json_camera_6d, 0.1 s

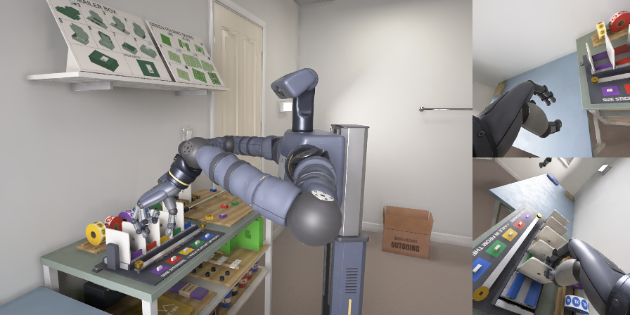R -244 172 1207, -4 99 13, -48 10 -87, 0, tips 15 38 124, 24 53 126, 6 53 126, -10 42 56, -22 41 51. L -194 179 773, 0 99 15, 100 0 2, 38, tips 15 -20 124, 24 -73 125, 6 -73 125, -10 -40 66, -22 -39 59. Base. Camera 492, 0 -99 -16
{"right": {"position": [-0.244, 0.172, 1.207], "rotation": [0.874, 0.095, -0.476, -0.484, 0.095, -0.870], "gripper": 0.000, "thumb": [0.015, 0.038, 0.124], "index": [0.024, 0.053, 0.126], "middle": [0.006, 0.053, 0.126], "ring": [-0.010, 0.042, 0.056], "little": [-0.022, 0.041, 0.051]}, "left": {"position": [-0.194, 0.179, 0.773], "rotation": [-0.023, -0.155, 0.988, 1.000, -0.002, 0.023], "gripper": 0.038, "thumb": [0.015, -0.020, 0.124], "index": [0.024, -0.073, 0.125], "middle": [0.006, -0.073, 0.125], "ring": [-0.010, -0.040, 0.066], "little": [-0.022, -0.039, 0.059]}, "base": [0.000, 0.000, 0.000]}

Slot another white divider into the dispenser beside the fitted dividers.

{"right": {"position": [-0.244, 0.182, 1.209], "rotation": [0.874, 0.097, -0.476, -0.484, 0.095, -0.870], "gripper": 0.000, "thumb": [0.016, 0.049, 0.121], "index": [0.023, 0.046, 0.123], "middle": [0.006, 0.048, 0.123], "ring": [-0.011, 0.042, 0.056], "little": [-0.021, 0.041, 0.051]}, "left": {"position": [-0.194, 0.179, 0.773], "rotation": [-0.023, -0.155, 0.988, 1.000, -0.002, 0.023], "gripper": 0.038, "thumb": [0.015, -0.019, 0.124], "index": [0.024, -0.073, 0.126], "middle": [0.006, -0.073, 0.125], "ring": [-0.010, -0.040, 0.066], "little": [-0.021, -0.039, 0.058]}, "base": [0.000, 0.000, -0.001]}
